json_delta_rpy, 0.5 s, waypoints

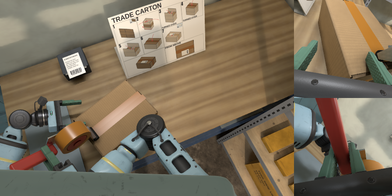R 389 142 270, 94 33 0, 20 -57 80, 22. L 530 34 119, -11 -92 -37, -98 5 17, 92. Base. Camera 201 -132 967, 32 -12 -94, -36 -93 -1

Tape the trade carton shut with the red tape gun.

{"right": {"position": {"x": -18.7, "y": 54.9, "z": -21.2}, "rotation": {"roll": -4.2, "pitch": -1.2, "yaw": 0.3}, "grip": 0.00}, "left": {"position": {"x": -1.0, "y": 0.1, "z": -15.0}, "rotation": {"roll": 2.2, "pitch": -2.2, "yaw": -0.1}}, "base": {"forward": -0.1, "left": 0.0, "turn_left": 0.0}}
